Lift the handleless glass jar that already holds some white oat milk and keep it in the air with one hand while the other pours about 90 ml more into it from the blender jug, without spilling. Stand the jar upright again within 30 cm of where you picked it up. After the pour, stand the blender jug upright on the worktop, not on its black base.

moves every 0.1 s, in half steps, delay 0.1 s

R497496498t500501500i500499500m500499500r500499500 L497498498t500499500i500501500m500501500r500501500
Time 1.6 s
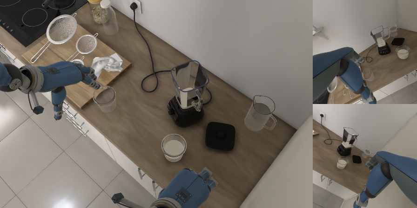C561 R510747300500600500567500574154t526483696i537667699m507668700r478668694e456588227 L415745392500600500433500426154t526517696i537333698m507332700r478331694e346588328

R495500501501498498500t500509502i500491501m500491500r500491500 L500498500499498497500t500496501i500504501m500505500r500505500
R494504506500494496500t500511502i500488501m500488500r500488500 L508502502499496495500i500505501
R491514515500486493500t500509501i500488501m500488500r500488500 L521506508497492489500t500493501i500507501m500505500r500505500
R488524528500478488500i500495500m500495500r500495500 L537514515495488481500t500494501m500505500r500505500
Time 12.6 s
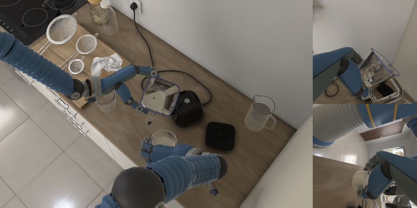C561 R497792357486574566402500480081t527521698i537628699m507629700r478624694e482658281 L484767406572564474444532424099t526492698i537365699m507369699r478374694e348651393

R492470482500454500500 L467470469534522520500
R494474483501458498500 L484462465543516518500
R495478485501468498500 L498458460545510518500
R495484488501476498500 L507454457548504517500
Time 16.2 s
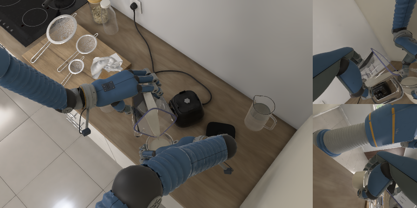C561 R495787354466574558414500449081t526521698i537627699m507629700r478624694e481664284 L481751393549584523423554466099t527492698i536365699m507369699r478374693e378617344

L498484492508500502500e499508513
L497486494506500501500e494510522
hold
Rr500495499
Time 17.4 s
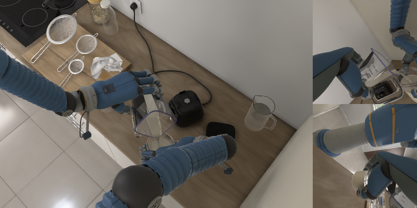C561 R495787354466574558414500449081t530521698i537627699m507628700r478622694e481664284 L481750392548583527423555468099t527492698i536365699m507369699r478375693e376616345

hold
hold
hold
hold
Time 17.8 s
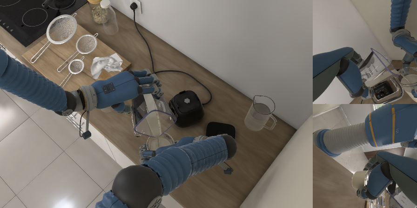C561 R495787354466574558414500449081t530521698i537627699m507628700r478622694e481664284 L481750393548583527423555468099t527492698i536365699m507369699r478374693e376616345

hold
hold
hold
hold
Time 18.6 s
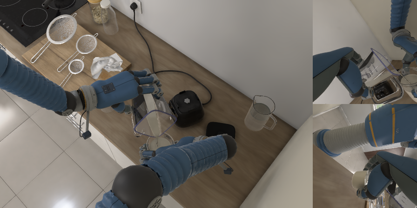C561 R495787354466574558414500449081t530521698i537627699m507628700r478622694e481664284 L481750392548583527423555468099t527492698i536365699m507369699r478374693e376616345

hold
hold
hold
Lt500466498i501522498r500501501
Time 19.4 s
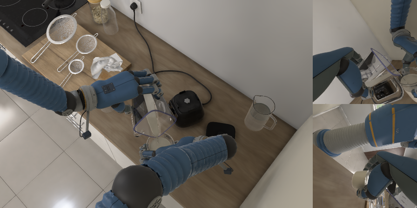C561 R495787354466574558414500449081t530521698i537627699m507628700r478622694e481664284 L481750392548583527423555468099t526493698i537365699m507369699r478374694e376616345

hold
Lr500503500
hold
hold
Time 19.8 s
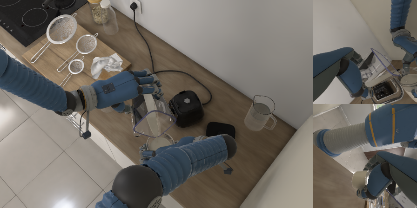C561 R495787354466574558414500449081t530521698i537627699m507628700r478622694e481664284 L481750392548583527423555468099t526492698i537365699m508369699r478374694e376616345

L495492497i499522498r500500499
hold
L496490495503500499500
L496488495504500500500t502466498r500503500
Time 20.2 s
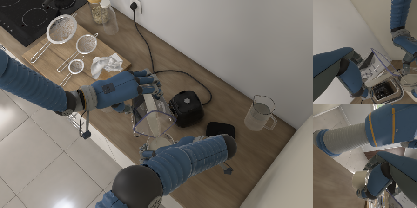C561 R495787354466574558414500449081t530521698i537627699m507628700r478622694e481664284 L481750392548583527423555468099t526493698i537365699m508369699r478373693e376616345

L497488494506500501500e508510502
L497488494506500501500e503510511
L497488494r500500501
L496490495503500502500
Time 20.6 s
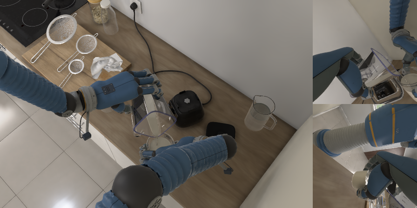C561 R495787354466574558414500449081t530521698i537627699m507628700r478622694e481664284 L481749392548583530423556470099t526493698i537365699m508369699r478374693e377616344

hold
hold
hold
hold
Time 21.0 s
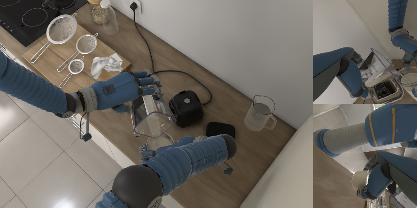C561 R495787354466574558414500449081t530521698i537627699m507628700r478622694e481664284 L481749392547583531422555470099t526493698i537365699m508369699r478374694e377615343

hold
hold
hold
Lt503466498m500511498r500500499
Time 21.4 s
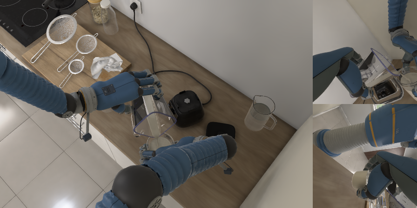C561 R495787354466574558414500449081t530521698i537627699m507628700r478622694e481664284 L481749392547583531422555470099t526493698i537365699m508369699r478374694e377615343

hold
hold
L496496500497500498500r500503500
L494500503490500497500
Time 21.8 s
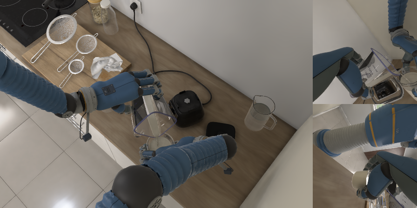C561 R495787354466574558414500449081t530521698i537627699m507628700r478622694e481664284 L481749392547583531422555470099t527493698i537365699m508369699r478374693e377615343

L492508509482500494500
L490518517473500491500r500499500
L489526526465502489500
L488532532455502485500
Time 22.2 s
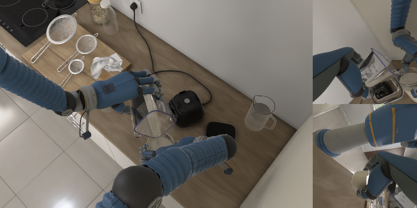C561 R495787354466574558414500449081t530521698i537627699m507628700r478622694e481664284 L481751393549584523423554465099t527493698i537365699m507369699r478374694e372618353

L485536537451502485500r500502500
L483536541449500484500
R499496497500502500500 L480536542449498484500
R503500499500508500500 L478534541450496482500r500499500
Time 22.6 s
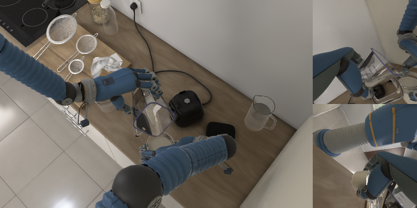C561 R495787354467574558414500450081t530521698i537627699m507628700r478622694e481664284 L480758397554584502426549453099t527493698i537365699m507369699r478375694e359628375

R512510500500518500500 L475538534451492480500
R521520503502528501500 L473542521455488478500
R531532507502538501500e534530478 L471548506460480477500r500502500
R537538508502546501500e537530477 L468552491463474476500
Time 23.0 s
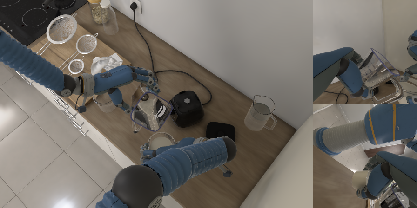C561 R497790355472575560409500458081t530521698i537627699m507628700r478622694e483664283 L477764401561577484432541440099t527492698i537365699m507369699r478374694e347643390

R539544509502550501500e535528476 L468556479466468475500
R541544510502554501500e533528480 L469558470468466476500
R542546511500554500500e530528481 L467560469468464476500r501500500
R542546511500554500500 L465562468468466476500
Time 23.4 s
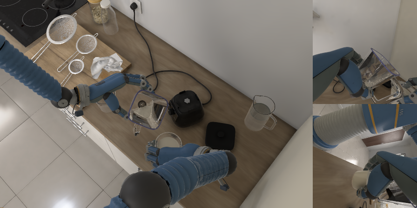C561 R504798358488574566402500482081t530521698i537627699m507628700r478622694e487664279 L473772399573566483448537423099t526493698i537365699m507369699r478374694e346657396

R541546513500554500500 L467562469468466476500
R541546513500554500500 L465562468468466476500r500502500
R537544512501550498500 L468560467468466476500
R533542510501544498500 L466562466469466474500
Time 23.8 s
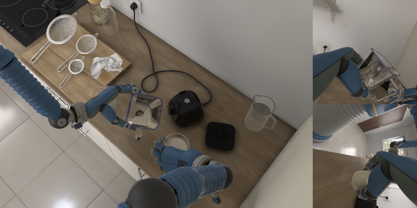C561 R511806360507575566401500511081t530521698i537627699m507628700r478622694e490666276 L469782395583554488469528409099t526492698i537365699m507369699r478374694e347673399

R525540508501534498500 L468562465469466474500
R518536506500524500500 L468562465469466474500
R509532501 L469560466469468477500
R503528499 L473560468471468478500
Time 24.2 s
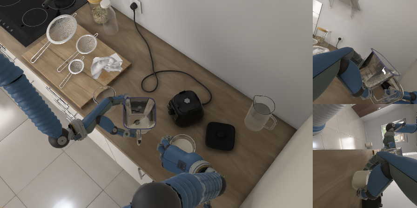C561 R516812362518575564404500528081t530521698i537627699m507628700r478622694e492668275 L466790391590543495487517402099t526492698i537365699m507369699r478374694e348688400

R501520498 L475556471474474480500t505466499r500501500
R499512497 L479552476480478483500
L484546484486486489500
L490540489491492492500
